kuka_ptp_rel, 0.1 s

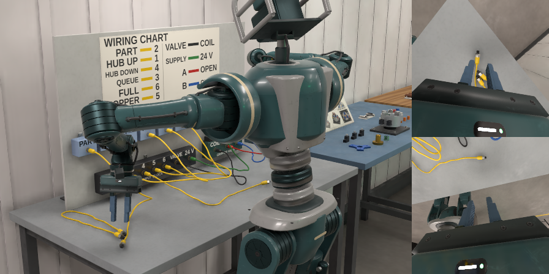R joints 104 75 -93 125 -70 106 -128, 298 -308 277, -26 0 -97, 1 -100 0, 28. L joints 94 69 -123 119 -104 80 -3, 324 357 85, -15 22 -96, 83 56 0, 28. Torso joints 496. Base. Camera -870 1281 723, 66 -71 -26, -73 -68 -1

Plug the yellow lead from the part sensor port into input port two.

L: PTP_REL {A1 -0.89, A2 -0.45, A3 -0.20, A4 -0.63, A5 -0.55, A6 -0.90, A7 0.18}
